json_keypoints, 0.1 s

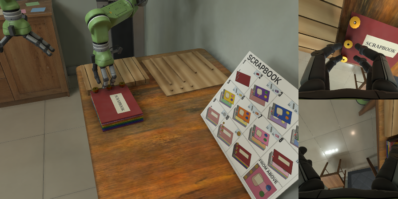R 549 -300 198, 0 0 -100, -7 100 0, 126, tips 18 -100 127, 18 103 129, -18 101 129, -18 -103 128. L 556 8 85, 0 0 -100, 79 61 0, 30, tips 18 23 147, 18 -23 146, -18 -23 146, -18 23 146. Base. Camera 1448 226 654, -81 -3 -59, -4 100 0
{"right": {"points": [548.2, -299.7, 317.6, 554.0, -372.7, 197.7, 543.1, -227.0, 197.4], "thumb": [18.5, -99.8, 127.5], "index": [18.4, 102.8, 128.8], "middle": [-18.4, 101.2, 129.3], "ring": [-18.4, -102.5, 128.4]}, "left": {"points": [555.1, 8.0, 205.0, 575.4, 23.1, 85.0, 535.7, -7.9, 84.9], "thumb": [18.2, 23.2, 146.7], "index": [18.4, -23.3, 146.5], "middle": [-18.4, -23.1, 146.5], "ring": [-18.4, 22.6, 146.2]}, "base": [0.0, 0.0, 0.000]}

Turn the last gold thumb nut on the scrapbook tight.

{"right": {"points": [548.6, -299.5, 317.2, 554.4, -372.6, 197.4, 543.5, -226.9, 197.1], "thumb": [18.5, -100.6, 126.7], "middle": [-18.4, 101.9, 128.8]}, "left": {"points": [557.2, 8.2, 205.2, 575.9, 23.8, 85.0, 537.0, -8.1, 85.4], "thumb": [18.2, 23.5, 146.6], "index": [18.4, -23.9, 146.6], "middle": [-18.4, -22.7, 146.6], "ring": [-18.4, 22.3, 146.3]}, "base": [-0.1, 0.0, 0.000]}
